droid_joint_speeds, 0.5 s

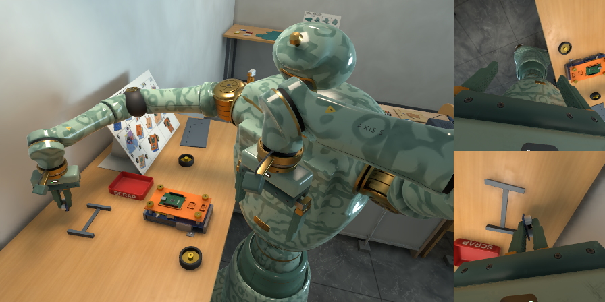R joints 79 58 -74 75 -133 103 99, 545 -444 80, 1 -1 -100, 91 -42 2, 13. L joints 142 33 -98 121 162 -104 117, 333 102 350, 0 0 -100, 0 -100 0, 110. Torso joints 294. Base. Camera 651 281 728, -61 -55 -57, -71 70 9

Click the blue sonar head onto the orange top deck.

[0.12, 0.10, -0.17, 0.77, 0.03, 0.06, -0.95, 1.00, 0.00, 0.00, 0.00, 0.00, 0.00, 0.00, 0.00, 0.00, 0.000, 0.000, 0.000, 0.000]
